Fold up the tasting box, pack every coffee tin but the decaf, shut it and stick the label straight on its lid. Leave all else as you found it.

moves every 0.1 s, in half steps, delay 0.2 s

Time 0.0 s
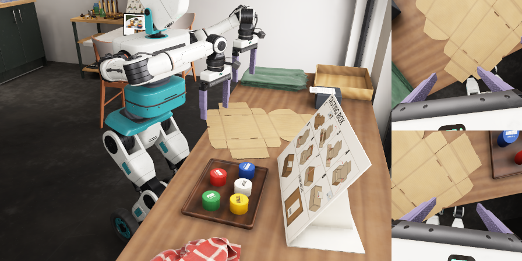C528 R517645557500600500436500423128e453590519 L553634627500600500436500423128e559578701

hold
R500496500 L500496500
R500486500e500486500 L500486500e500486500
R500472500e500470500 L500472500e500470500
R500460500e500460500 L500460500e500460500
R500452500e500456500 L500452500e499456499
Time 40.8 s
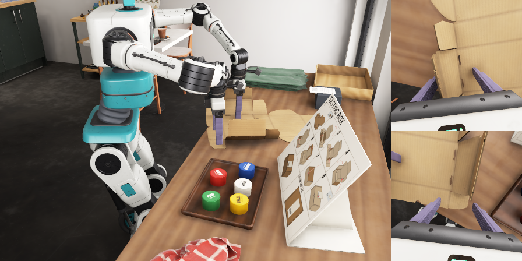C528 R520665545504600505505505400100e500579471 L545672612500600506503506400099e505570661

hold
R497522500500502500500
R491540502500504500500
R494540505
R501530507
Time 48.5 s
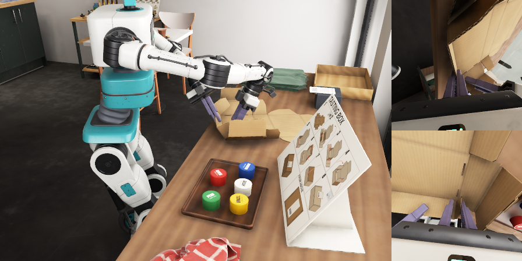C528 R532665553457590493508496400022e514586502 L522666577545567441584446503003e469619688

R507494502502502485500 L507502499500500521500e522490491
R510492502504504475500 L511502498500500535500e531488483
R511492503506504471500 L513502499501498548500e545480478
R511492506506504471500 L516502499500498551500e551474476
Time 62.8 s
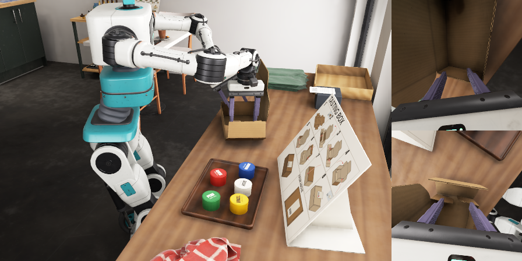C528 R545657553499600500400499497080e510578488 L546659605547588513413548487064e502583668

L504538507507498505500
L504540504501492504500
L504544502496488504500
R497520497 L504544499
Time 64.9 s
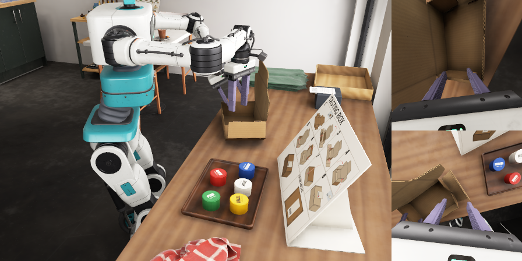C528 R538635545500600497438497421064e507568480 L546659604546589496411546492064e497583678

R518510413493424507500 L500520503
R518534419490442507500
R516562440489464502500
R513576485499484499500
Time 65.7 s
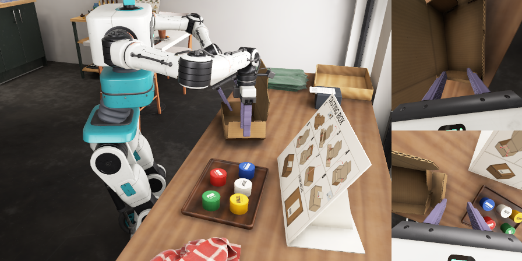C528 R543651527502600493502493400064e500574469 L546659604548588496412547492064e497584678

R501508561533500500500
R502510555531498499500
R502510555527498497500
R502514552523500495500
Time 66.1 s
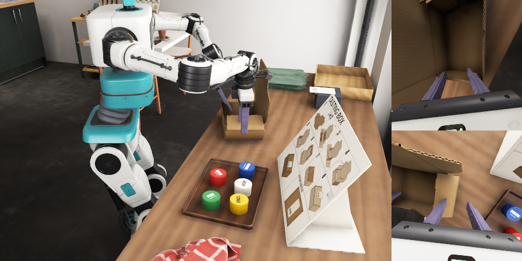C528 R543653541503599516502516401064e499577469 L546659604548588496412547492064e497584678

R502516550520500495500
R501522545
R501528540500500497497
R502528526482500495500
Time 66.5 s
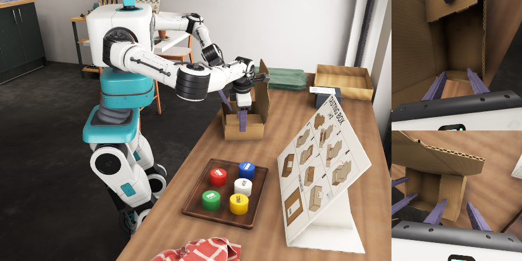C528 R543656553507594532504532405064e498582468 L546659604548588496412547492064e497584678

R501528510463502495490
R501528501461504495500
R502528493468504494480
R502528487479504495500
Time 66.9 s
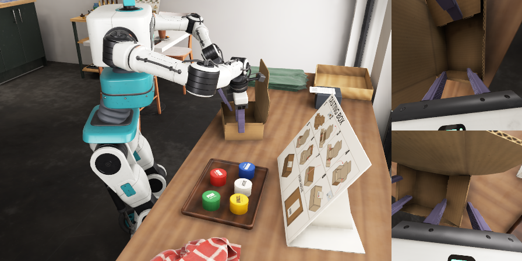C528 R543661557510598516504515401057e504583478 L546659604548588496412547492064e497584678

R502526490487502495497
R502520482493500495500e499496499
R501514477497500497460
R501508483
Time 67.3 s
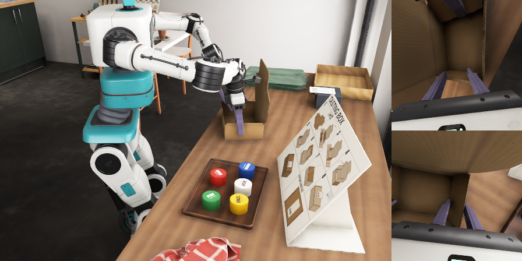C528 R543666555515599501502500400041e509583486 L547659604548588496412547492064e497584678

R499506490 L499518501
L497518503
hold
R500504500
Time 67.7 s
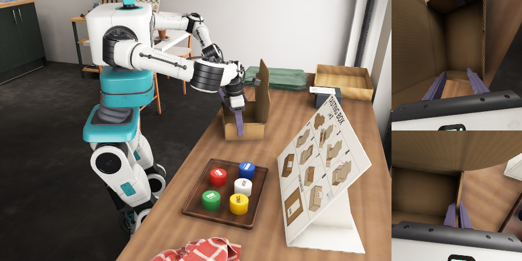C528 R543667552516599500501500400008e508582483 L547659604548588496412547492064e497583678

hold
R500504497
hold
hold
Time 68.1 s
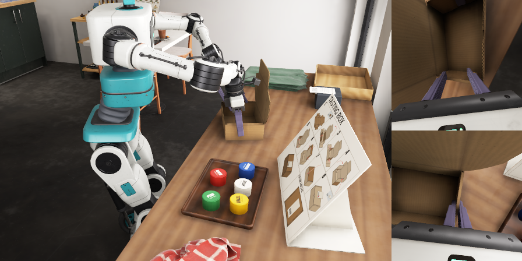C528 R543667552516599500501500400008e508582483 L547659604548588496412547492064e497583678

hold
hold
hold
hold
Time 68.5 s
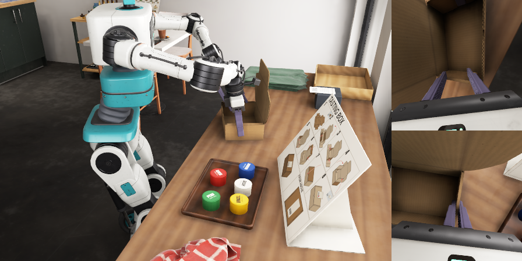C528 R543667552516599500501500400008e508582483 L547659604548588496412547492064e497583678

R500504497501498501540
R500504497501498501540
R500504497501498501540
R500504497501498501540
R500504497501498501540
R501502499501498501539
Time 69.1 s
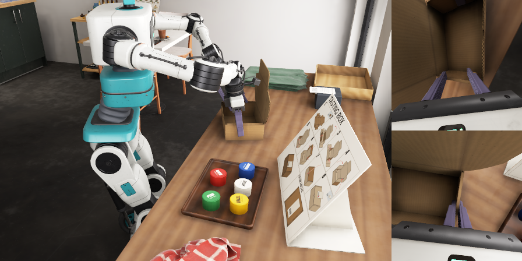C528 R543667552516599500501500400014e508582483 L547659604548588496412547492064e497583678

hold
hold
R501502501
hold
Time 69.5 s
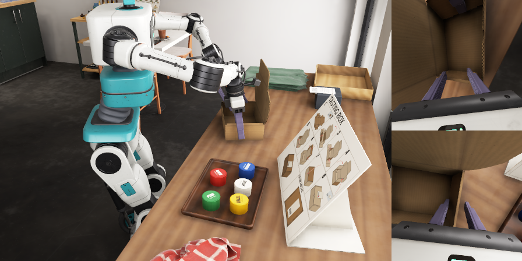C528 R543667551515599501502500400048e507582483 L547659604548588496412547492064e497583678

hold
hold
R507486510497482497500
R513458529496452493500
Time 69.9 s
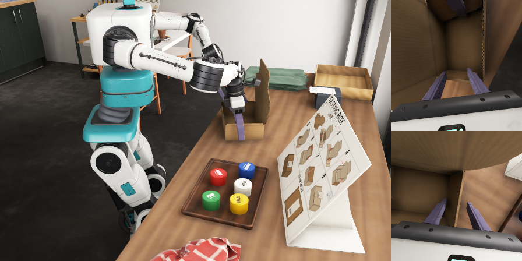C528 R543667552515599501502500400064e507582483 L547659604548588496412547492064e497583678

R517450528492432491500
R514466506483426491500
R512484489476430489500e505470506
R512492484474436489500
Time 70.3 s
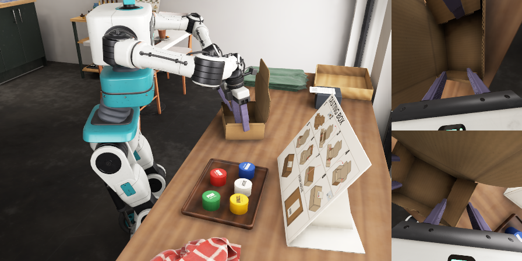C528 R545659556520598502539494408064e508579484 L547659604548588496412548492064e497583678

R512496484475446485500
R509494486477458478500
R503494489477464475500
R503500494476464479500
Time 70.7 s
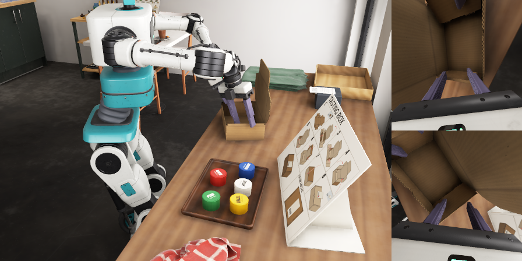C528 R547656553534594496574470440064e509573485 L547659604548588496412547492064e497584678

R501504499476464489500
R503508500479466498500 L497518503
R501508499484476501500
hold
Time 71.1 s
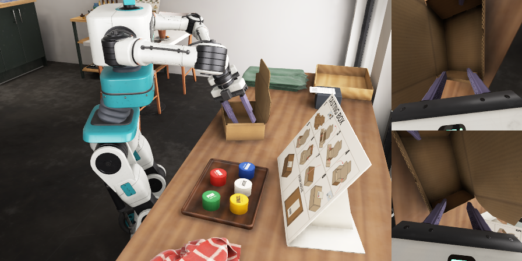C528 R547656553545589493582455464064e510571487 L547659604548588496412547492064e497584678

R502506493
R502506493
hold
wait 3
R505516493493498501500
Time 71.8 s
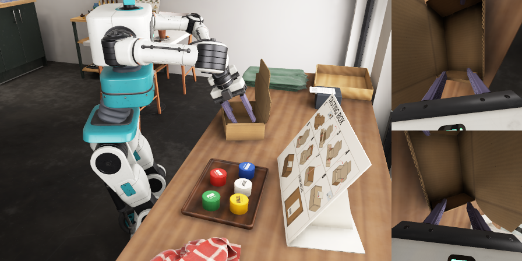C528 R547656554546589493585454473064e511571488 L547659604548588496412547492064e497584678

R507526493489494502500
R505524490486490502500e508498520
R502518487486490502500
R502518487486490505500
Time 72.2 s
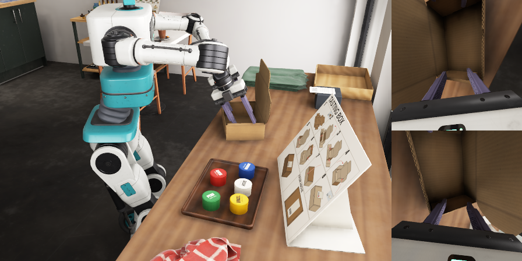C528 R548658554546588490586453480064e512571491 L547659604548588496412547492064e497583678

R502520487486490505500
R502522487488492505500
R502526487490496507500
R502532487491500505500
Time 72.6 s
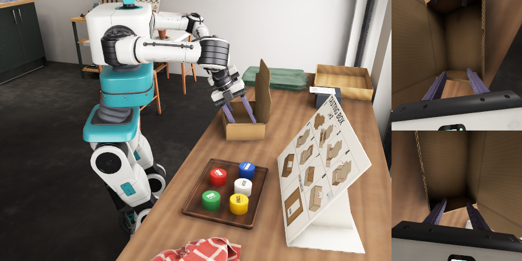C528 R548659554547588487587452489065e513570494 L547659604548588496412547492064e497583678

R503538489493504504500
R505542493498508504500
R503544497503512506500
R503542497
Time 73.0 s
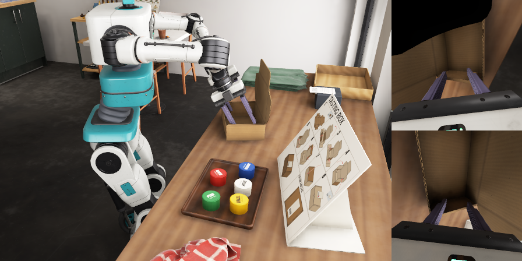C528 R548660555548586483586450489065e514571498 L547659604548588496412547491064e497583678

hold
hold
hold
hold
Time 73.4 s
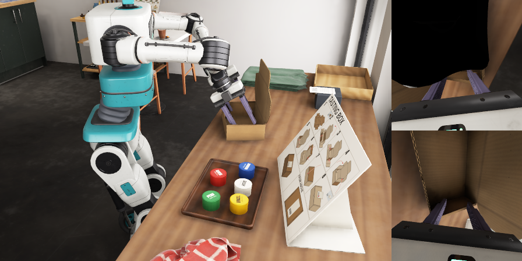C528 R549660555549585481584448486065e514572499 L547659604548588496412547491064e497584678

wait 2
R503520500522502512500 L501514501501484507500
R501494501539502513500 L503506500500466508500
R488454489540508520500 L496474504494464514500
R473418479534516526503e456454410 L485440511485468519497
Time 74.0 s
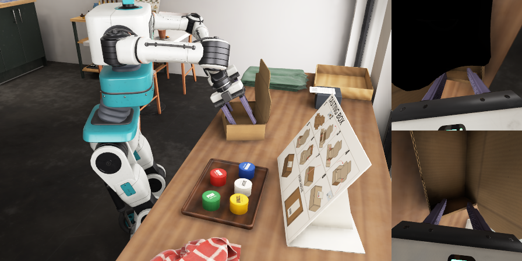C528 R549660555548587488585451482064e512572491 L547659603547588499413547485064e499584674

R469428474529532525500 L480420523476472524500
R479462465523548520507 L483426537472472531494
R490486463520558517500 L496440549469468534500
R492494461518560516503 L507450556466462534490
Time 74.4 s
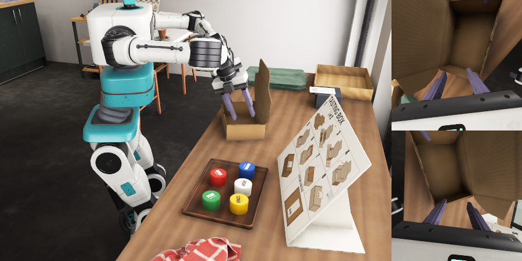C528 R544647551535594503587469462067e505566478 L544648606536593499413533462064e497580678

R493498460516560515500 L510454559466460534500e464486546
R495500459516560512500e479504473 L510454556467462535496e468488537
R494506443514556512500e469502463 L514452552467462532500
R497510422511552509500e456506451 L518454546469470528500
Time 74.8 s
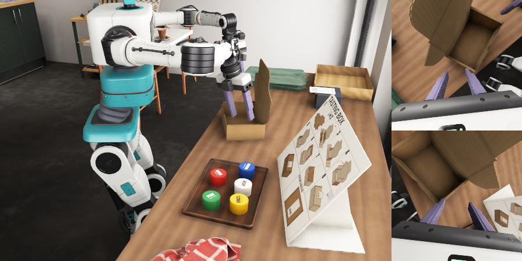C528 R543644543525597503563486424074e500567471 L545636618514597481424498435054e489576690

R499518401508550506500e445510445 L524458535480504508500
R497524387505546506503 L530462524489538485500
R497524381504542504500 L535464514493552474500
R500524384503536503500 L538466512494554473500
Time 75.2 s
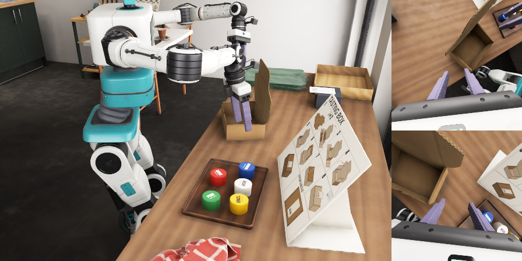C528 R542646526520598503527497404074e491568460 L549625628502592461437471428050e485576694

R501520397501520501500 L538464512494554473500
R500518411 L535464512494552473500
R501512429 L531468510494548476500
R500510446 L526472508495542480500
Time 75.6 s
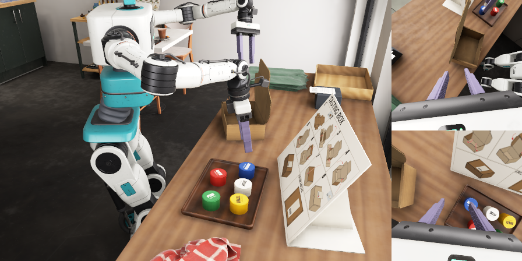C528 R541651501517598501502501400077e476571450 L557617631502589455409483461050e488575690

R500506470 L522478507497532484500
L518484505498522486500
L508492503498512491500
L501498501500504497500
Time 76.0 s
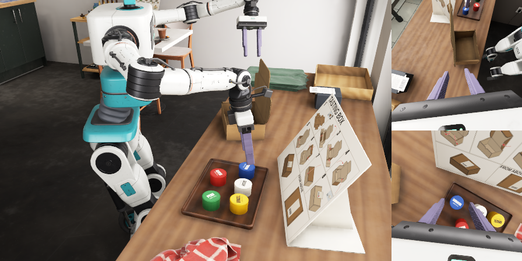C528 R541654489517598501503501400077e469572446 L563611633501587451400496492050e493573685

hold
hold
hold
hold
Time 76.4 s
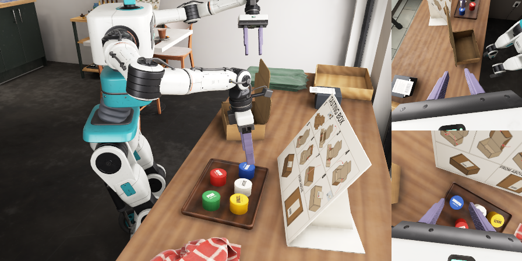C528 R542653489518598501503500400077e469572447 L564610633501587450400500498050e493572685

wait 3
R499498501 L499500501
hold
R499500499
hold
hold
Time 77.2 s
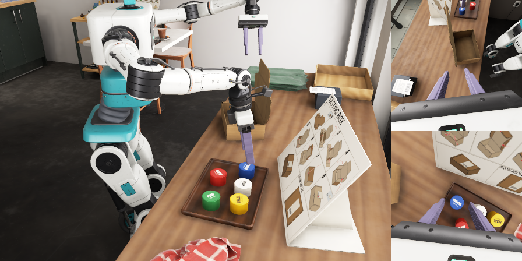C528 R541653489518598501503500400077e469572447 L564610634501587450400500498050e493572685

R499532499e501520501 Le503508497
R497562497
R499568496
R500554497
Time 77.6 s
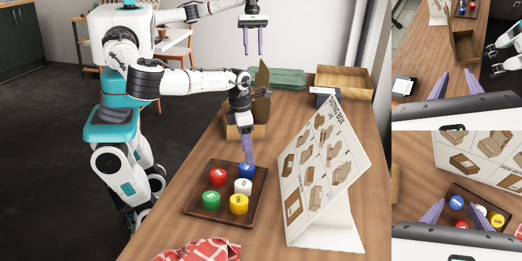C528 R541656489518598501503500400077e469574447 L564610634501587450400500498050e493573685

R499532501500500500500
hold
hold
R500500500500500500460
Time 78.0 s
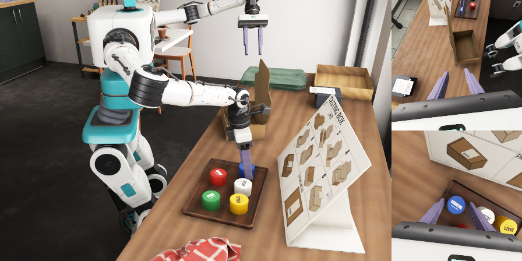C528 R541668489517598501502500400077e471577447 L564610634501587450400500498050e493573685

R500500500500500500460
R500500500500500500460
hold
R500500500500500500460
R500500500500500500490
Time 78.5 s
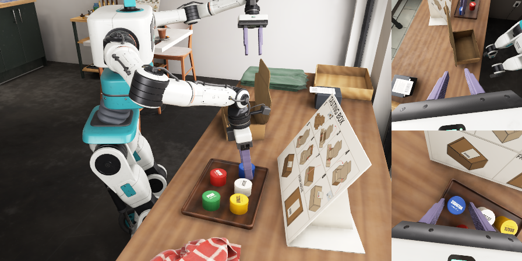C528 R541668489517598501502500400067e471577447 L564610634501587450400500498050e493573685

R500496500500500500490
R500474500500500500490
R500446500
R500430500
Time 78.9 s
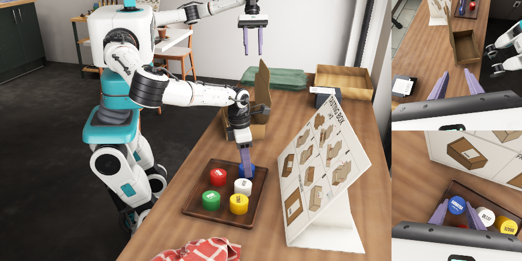C528 R541667489517599500502500400052e470577447 L564610634501587450400500498050e493573685

R500432500
R500456500
hold
R500500500
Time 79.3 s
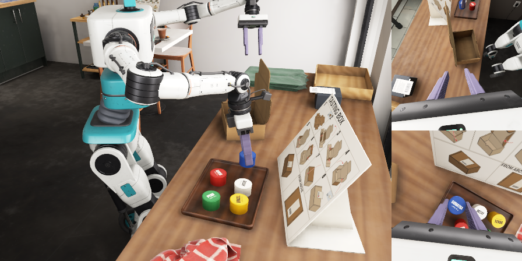C528 R541653489518598501502500400052e468574446 L564610634501587450400500498050e493573685

hold
hold
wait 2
R498490545
R497480592e551488524 Le501500501
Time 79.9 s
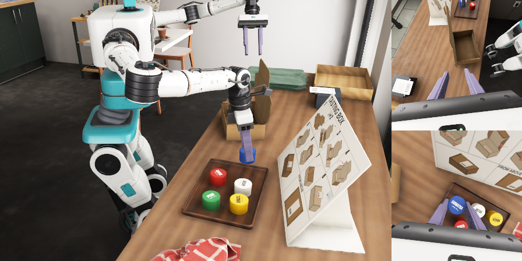C528 R541652489517598500502500400052e468574446 L564610634501587450400500498050e493573685

R497474613e566484534
R496474614e569484540
R494474616
R497474616
